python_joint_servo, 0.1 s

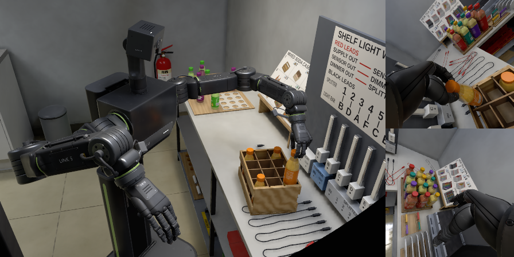R joints 154 72 -128 89 98 -78 14, 500 -443 1251, 0 0 -100, 100 -1 0, 81, tips 13 -10 103, 18 89 104, 3 90 105, -11 90 102, -24 88 86. L joints 96 52 -91 83 103 -59 -16, 606 227 1077, 0 0 -100, -71 71 0, 23, tips 12 -20 104, 20 -56 105, 5 -56 105, -9 -36 47, -18 -35 43. Torso joints 747. Base. Camera 849 -818 1806, -48 71 -52, 83 56 -1
right.servo_j([2.683, 1.257, -2.231, 1.561, 1.712, -1.360, 0.250])
right.gripper.move(0.081)
right.move_thumb(0.013, -0.010, 0.103)
right.move_index(0.018, 0.089, 0.104)
right.move_middle(0.003, 0.090, 0.105)
right.move_ring(-0.011, 0.090, 0.102)
right.move_little(-0.024, 0.088, 0.086)
left.servo_j([1.682, 0.903, -1.587, 1.455, 1.799, -1.022, -0.274])
left.gripper.move(0.023)
left.move_thumb(0.012, -0.020, 0.104)
left.move_index(0.020, -0.056, 0.105)
left.move_middle(0.005, -0.056, 0.105)
left.move_ring(-0.009, -0.036, 0.047)
left.move_little(-0.018, -0.035, 0.043)
torso.move(0.747)
base.move(0.000, 0.000, 0.000)

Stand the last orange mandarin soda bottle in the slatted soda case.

left.servo_j([1.660, 0.908, -1.593, 1.467, 1.787, -0.996, -0.273])
left.gripper.move(0.008)
left.move_thumb(0.014, -0.035, 0.101)
left.move_index(0.019, -0.047, 0.103)
left.move_middle(0.005, -0.049, 0.103)
left.move_little(-0.018, -0.035, 0.042)
